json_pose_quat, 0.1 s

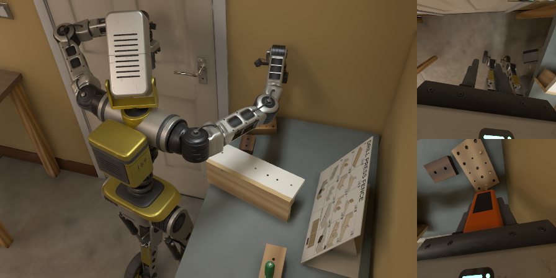R 604 -231 199, 0 1 -100, 97 26 0, 42. L 390 250 318, 0 0 -100, 0 -100 0, 31. Base. Camera -708 -826 1445, 56 41 -73, 54 -84 -5
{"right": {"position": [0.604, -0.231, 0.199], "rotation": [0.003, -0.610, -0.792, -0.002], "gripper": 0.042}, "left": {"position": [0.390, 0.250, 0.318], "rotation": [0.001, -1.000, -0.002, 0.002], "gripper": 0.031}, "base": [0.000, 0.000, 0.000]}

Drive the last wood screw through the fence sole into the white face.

{"right": {"position": [0.603, -0.231, 0.199], "gripper": 0.032}}
